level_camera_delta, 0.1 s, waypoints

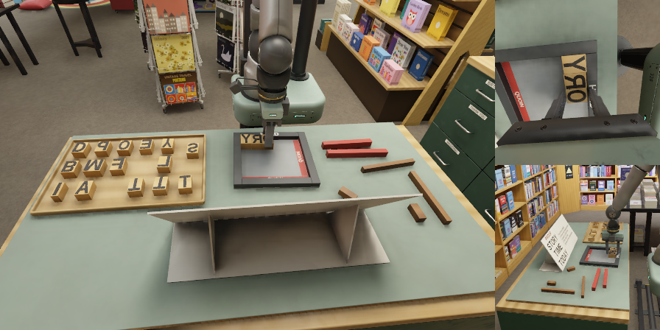R 65 452 579, 0 100 0, -3 0 100, 45. Camera 498, 1 70 72, 100 -2 0

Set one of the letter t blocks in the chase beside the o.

R500492499500499500500
